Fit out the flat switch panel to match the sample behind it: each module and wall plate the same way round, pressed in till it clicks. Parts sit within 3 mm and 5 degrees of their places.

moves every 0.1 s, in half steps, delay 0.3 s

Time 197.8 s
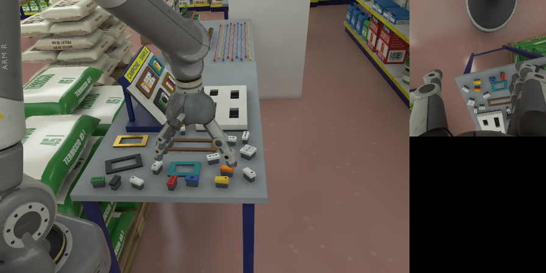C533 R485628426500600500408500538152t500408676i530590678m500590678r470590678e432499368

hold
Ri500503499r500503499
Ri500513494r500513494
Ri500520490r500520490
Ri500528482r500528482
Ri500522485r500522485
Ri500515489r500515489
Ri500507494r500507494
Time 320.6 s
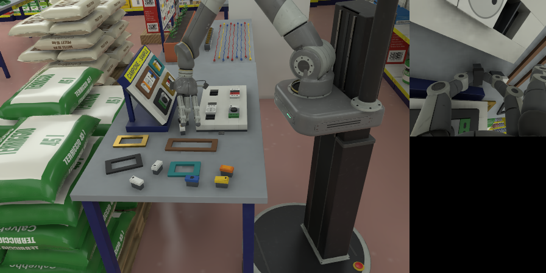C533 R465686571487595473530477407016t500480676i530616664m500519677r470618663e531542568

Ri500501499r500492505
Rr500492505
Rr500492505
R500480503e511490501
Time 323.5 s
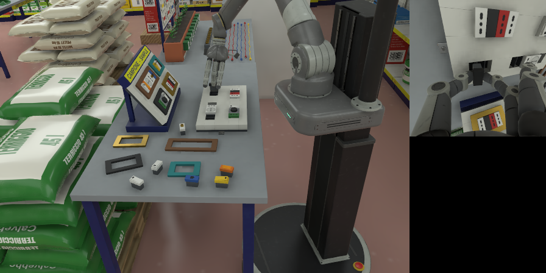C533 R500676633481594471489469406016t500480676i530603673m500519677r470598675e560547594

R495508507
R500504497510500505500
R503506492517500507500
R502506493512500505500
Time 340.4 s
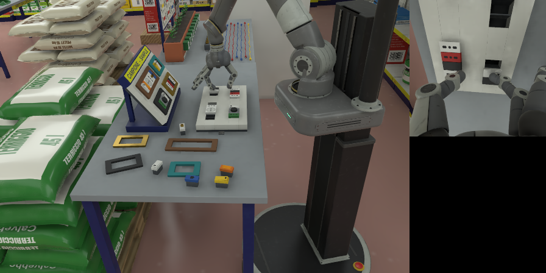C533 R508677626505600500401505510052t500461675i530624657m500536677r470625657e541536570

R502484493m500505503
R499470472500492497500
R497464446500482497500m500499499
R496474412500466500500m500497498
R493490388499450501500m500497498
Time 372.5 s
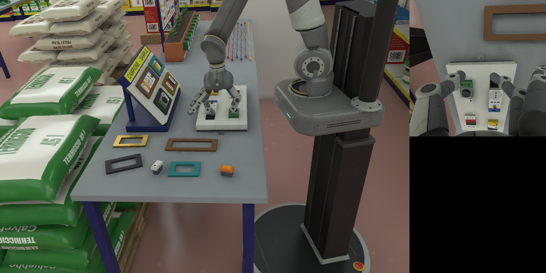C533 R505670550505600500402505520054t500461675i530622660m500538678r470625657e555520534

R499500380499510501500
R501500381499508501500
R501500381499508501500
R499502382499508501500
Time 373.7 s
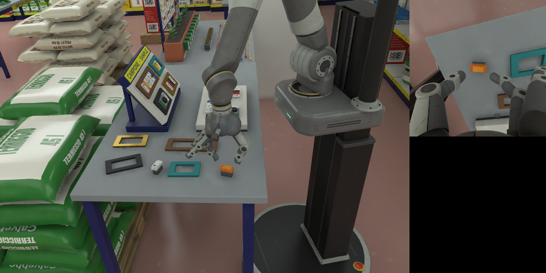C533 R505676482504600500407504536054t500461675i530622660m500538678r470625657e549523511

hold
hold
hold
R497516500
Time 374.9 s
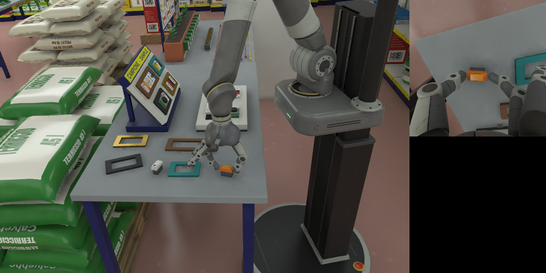C533 R505685482504600499407504537048t500463676i530621660m500534678r470625657e540527508

Rt500503499i500503497m500495498r500500501
Rt500508497i500500499m500485495r500496504
Rt500514495i500497503m500477492r500493506
R500496500t500516495i500494505m500476492r500493506
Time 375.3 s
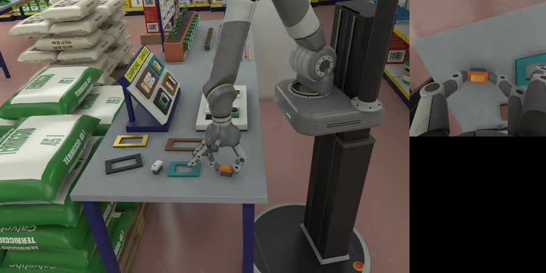C533 R505685482503600499407504537041t500467677i530621660m500531679r470625657e539528508

R500470500i500494505m500476492r500492506
R501442507500498500500i500493505r500492506
R497430538499496501500i500494504r500492506
R492436572497492503500i500496503r500492505
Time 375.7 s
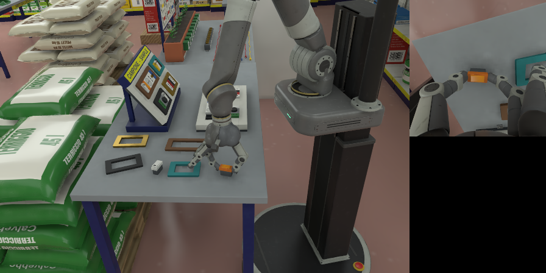C533 R505684482503600499407504537039t500468675i530616665m500530678r470618662e540528508

R488458597497490503500i500495503r500492505
R484482611497490503500r500492505
R484496617499490501500i500498501r500492505
R487500617499490501500i500497501r500493504
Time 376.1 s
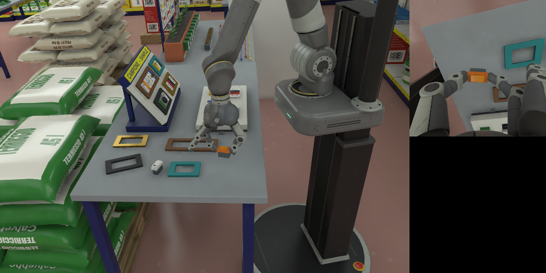C533 R504671490502600497406502534039t500468675i530609669m500530678r470610668e553521517

R487500617497490503500i500497502
R484500617497490503500i500496502
R484500617498488504500i500495502r500498501
R485500615498488504500i500498501
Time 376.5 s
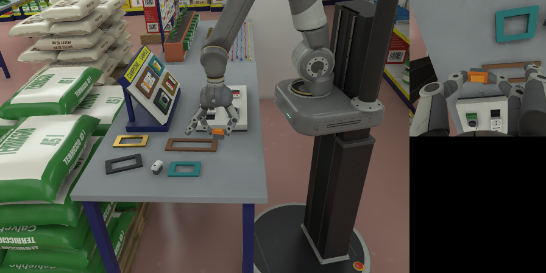C533 R500669519500600494403501525039t500468675i530604672m500530678r470600674e558519526

R485500615497490503500i500497501
R485502615497490503500i500496502r500499500
R485506613500490503500i500497501r500499500
R487512603500492503500i500497501r500499500
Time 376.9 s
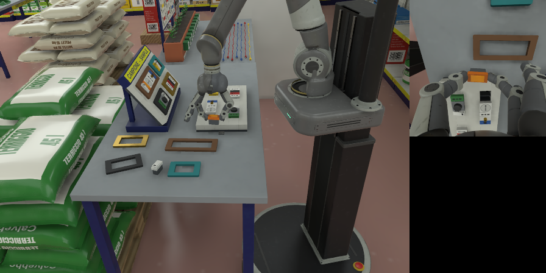C533 R497669545497600491401499517039t500468675i530600674m500530678r470598675e555520534

R491524570i500497501r500498501
R494532535
R498522513
hold
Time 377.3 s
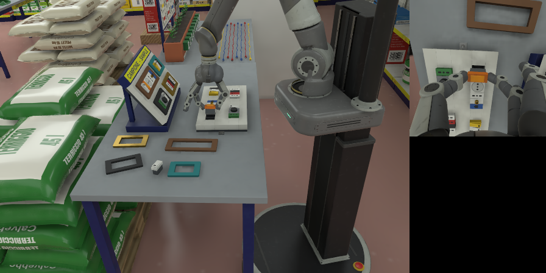C533 R494670567496599488401498510039t500468675i530596676m500530678r470597676e549523545

hold
hold
hold
R503508503501500501500
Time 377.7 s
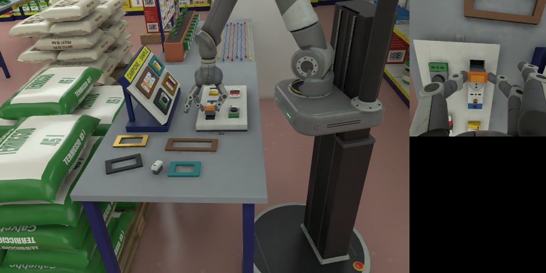C533 R493675572496599489401497510039t500468675i530595676m500530678r470595676e545526549

R504514507
R504514507501500501500
R504508504
R501506499509500495500
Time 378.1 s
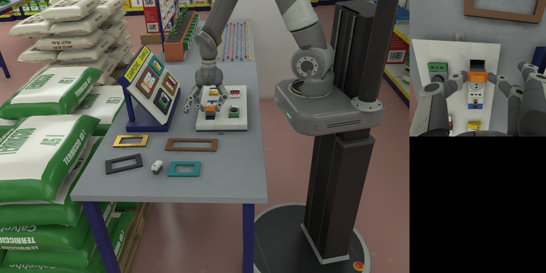C533 R494676572496599489401497510039t500468675i530594676m500530678r470595677e545526549

R497506494516500491500
R495504494
R499502499503500497500
R501500501501500499500
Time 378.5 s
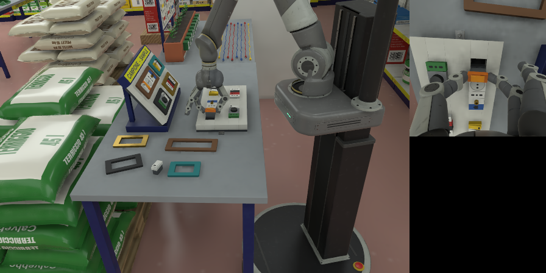C533 R494678573498600494401498510039t500468675i530594676m500530678r470595677e543527548

hold
hold
R499504499503500497500t500511497m500481494
R499508499507500496500t500504499m500494498
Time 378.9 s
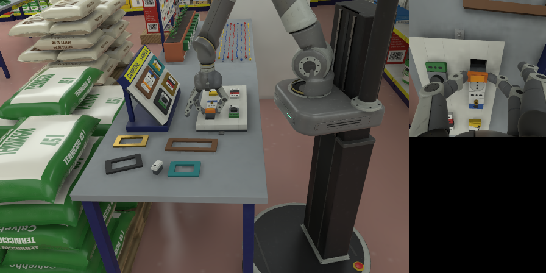C533 R494678572500600497401500510039t500468675i530594676m500530678r470595677e541527545

R497506497t500499500m500501500
R499502499501500499500t500498500m500502500
R501496501t500497500m500503500
R501488501t500496500m500504500
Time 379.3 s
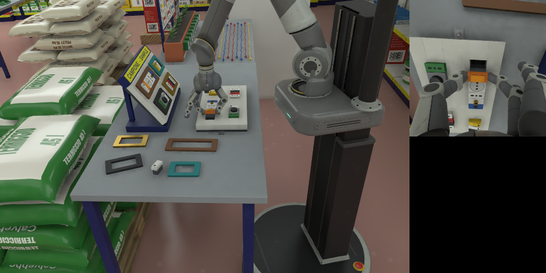C533 R493679572502600500401502510040t500467675i530594676m500530678r470595677e539528544

R507466499t500494500i500514492m500506500r500514492
R517450498499500496500t500496500i500520489m500504500r500522487
R536464498499500493500i500522487r500523486
R548490497498500491500i500517488r500516489
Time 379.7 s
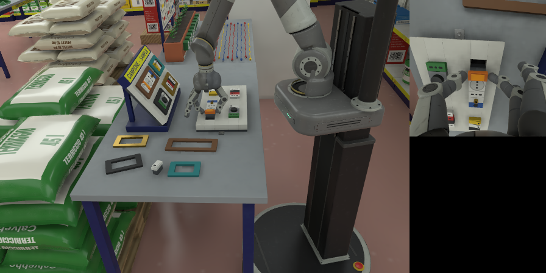C533 R494677572502600500401502510047t500464676i530595676m500534678r470595676e540527543

R536506498i500511491r500509492
R516512499i500507494r500505495
R503518500r500504497
R500522500i500502498r500503497
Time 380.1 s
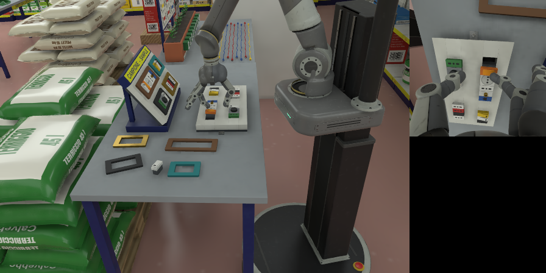C533 R502671571506600499401506510053t500461675i530619662m500537678r470620661e548523540

R500522500r500505496
R500520500i500501499
R503520500
R503520500m500503502
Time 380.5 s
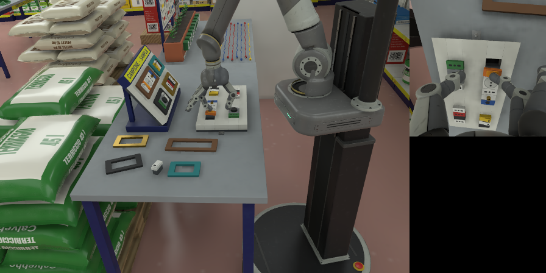C533 R502675571506600499401506510052t500461675i530624658m500536677r470622659e546524541

R503516500m500503503
hold
hold
R503498500m500503503
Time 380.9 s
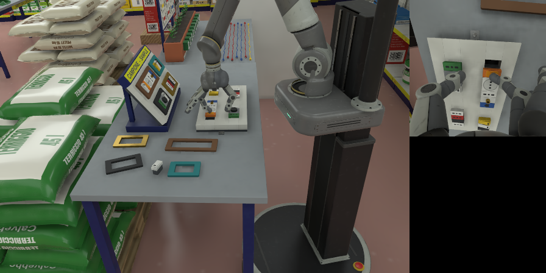C533 R502677571505600499401505510052t500461675i530625657m500536676r470625657e544525543

R503482497m500504503
R488470481500496497500m500503502
R471464459501490499500m500499499
R451474434500478500500
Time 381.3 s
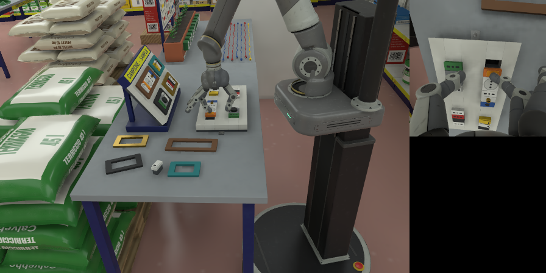C533 R502676571505600499401506510054t500461675i530625657m500539679r470625657e545525542

R436488417499466501500m500498498
R431498411500460503500
R431500409500456503500
R433500407498452504500
